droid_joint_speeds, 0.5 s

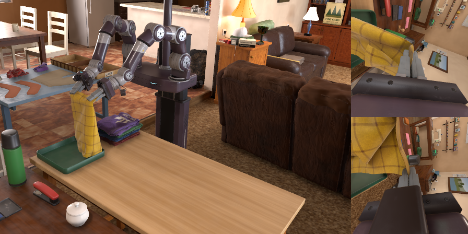R joints -15 23 39 83 0 -31 -83, 650 -36 1123, 88 23 -40, 42 -1 91, 6. L joints -9 15 53 74 -2 -28 -85, 652 90 1121, 90 -16 -41, 41 -1 91, 7. Torso joints 801. Base. Camera 1645 1269 1711, -75 -52 -40, -58 81 5

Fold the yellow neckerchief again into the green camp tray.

[0.00, -0.02, 0.00, 0.00, 0.00, 0.03, 0.00, 0.99, 0.00, -0.01, -0.01, 0.00, 0.00, 0.02, 0.00, 0.93, 0.092, 0.000, 0.000, 0.000]
